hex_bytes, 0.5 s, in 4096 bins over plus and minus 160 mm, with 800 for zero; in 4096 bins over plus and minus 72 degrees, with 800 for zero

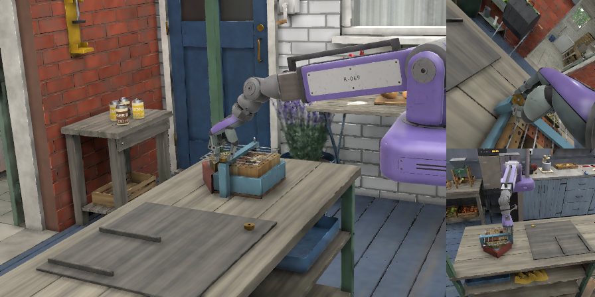R -26 550 1812, 1 100 -1, -93 1 36, 18, tips 14 30 122, 24 63 123, 7 63 123, -8 29 65, -17 31 57. Base. Camera 674, -1 28 96, 100 5 0

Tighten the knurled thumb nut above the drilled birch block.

7FA802804816802DFAF63800800800800800800800800800800800800800800800800800800
